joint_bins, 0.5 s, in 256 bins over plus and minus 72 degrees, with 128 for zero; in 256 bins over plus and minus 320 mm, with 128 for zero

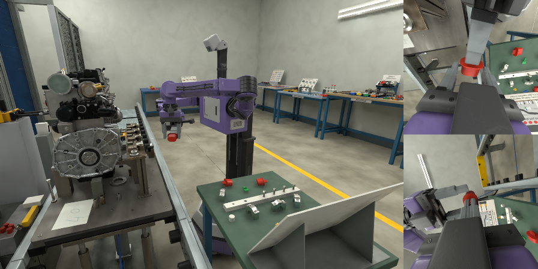R joints 85 16 85 107 -5 37 -15, 481 215 271, 50 85 -16, -8 -14 -99, 3. L joints 136 49 53 101 86 103 69, 498 245 278, 0 0 -100, -87 50 0, 57. Torso joints 666. Base. Camera 833 1157 587, -46 -84 -30, -88 48 -2

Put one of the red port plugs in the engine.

128 128 128 128 128 128 128 0 134 124 129 121 130 138 119 155 128 128 128 128
